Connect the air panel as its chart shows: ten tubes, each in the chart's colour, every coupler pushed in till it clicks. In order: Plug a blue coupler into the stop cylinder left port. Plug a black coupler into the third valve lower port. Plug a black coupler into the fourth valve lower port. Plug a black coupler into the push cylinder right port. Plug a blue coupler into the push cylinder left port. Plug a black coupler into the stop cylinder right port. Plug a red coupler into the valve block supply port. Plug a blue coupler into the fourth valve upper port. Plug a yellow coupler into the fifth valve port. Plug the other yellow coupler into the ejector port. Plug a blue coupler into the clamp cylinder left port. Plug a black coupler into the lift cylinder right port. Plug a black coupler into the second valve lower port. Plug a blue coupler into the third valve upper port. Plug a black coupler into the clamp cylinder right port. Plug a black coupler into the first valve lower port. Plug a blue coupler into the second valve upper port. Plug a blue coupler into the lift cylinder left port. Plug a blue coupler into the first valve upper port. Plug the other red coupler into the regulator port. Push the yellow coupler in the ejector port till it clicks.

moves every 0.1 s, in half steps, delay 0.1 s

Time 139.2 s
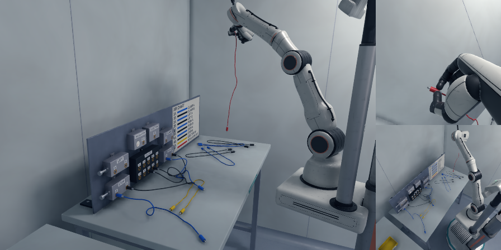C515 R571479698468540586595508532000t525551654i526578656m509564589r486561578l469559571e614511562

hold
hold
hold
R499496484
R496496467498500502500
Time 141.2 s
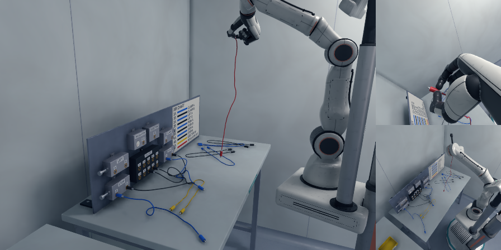C515 R554489610451557566586521546000t526552655i528578657m509564589r486561580l469559572e645500528

R475584412484490499500
R468596429484490497500
R463602443487488496500
R459606454489488494500
R456610462489488494500
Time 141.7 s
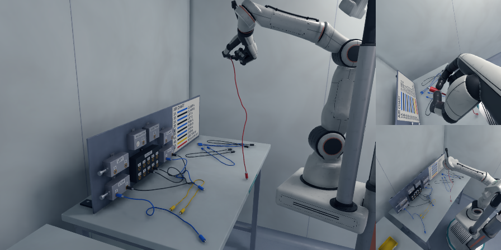C515 R544515591447565555582524552000t526552655i528578657m509564589r486561580l469559572e651501528

R453612469489488494500
R451614475491488494500
R448612481492486497500
R448612483490484496500
R447608487490484496500
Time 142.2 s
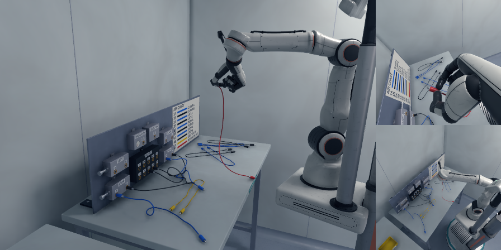C515 R530546584445570545577523559000t526552655i528578657m509564589r486561580l469559572e645500529

R443610490490482496500
R440608494492482497500
R438608495490480498500
R438606497490478498500t504517491
R437604499488478498500
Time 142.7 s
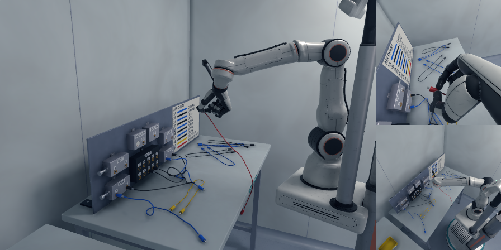C515 R513577581441575530568525569000t526552655i528578657m509564589r486561580l469559572e631501530

R437604499488478498500
R435604499488478498500
R435604499486478500500
R437602501486478500500
R437602503486478500500
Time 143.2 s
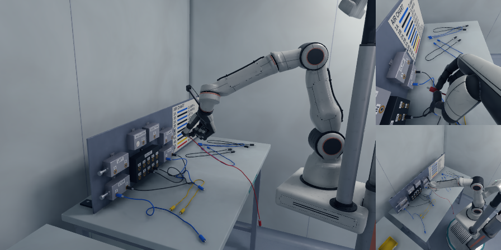C515 R494606579439579510554532578000t526552655i528578657m509564589r486561580l469559572e612505533

R435604501486476502500
R439602502486478502500
R443594502487480502500
R450580508491484503500
R459568511493490503500
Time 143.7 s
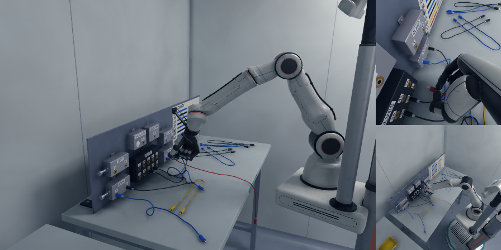C515 R477633579440579490540541582000t526552655i528578657m509564589r486561580l469559572e592515539

R469548513
R478534512500498502500
R490516508
hold
R502496500t504515492i502486492
